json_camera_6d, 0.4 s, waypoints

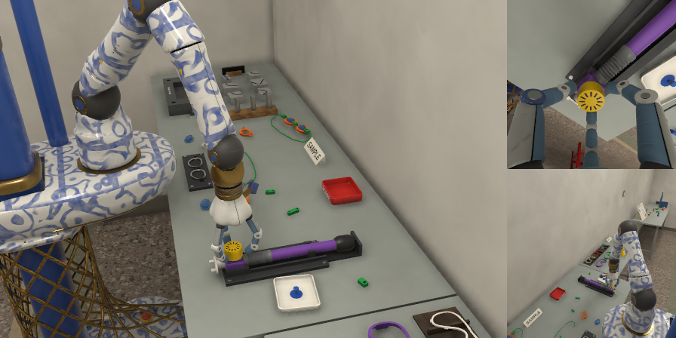R -46 181 1188, 4 86 51, 44 44 -78, 51, tips 0 -33 146, 29 17 146, -29 17 146. Base. Camera 819, -5 -86 -50
{"arm": {"position": [-0.046, 0.181, 1.188], "rotation": [0.896, -0.258, 0.362, 0.443, 0.439, -0.782], "gripper": 0.051, "thumb": [0.000, -0.033, 0.146], "index": [0.029, 0.017, 0.146], "middle": [-0.029, 0.017, 0.146]}, "base": [0.000, 0.000, 0.000]}

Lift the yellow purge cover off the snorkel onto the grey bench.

{"arm": {"position": [-0.046, 0.180, 1.189], "rotation": [0.890, 0.196, -0.411, -0.454, 0.466, -0.760], "gripper": 0.052, "thumb": [0.000, -0.033, 0.146], "index": [0.029, 0.017, 0.146], "middle": [-0.029, 0.017, 0.146]}, "base": [0.000, 0.000, 0.000]}
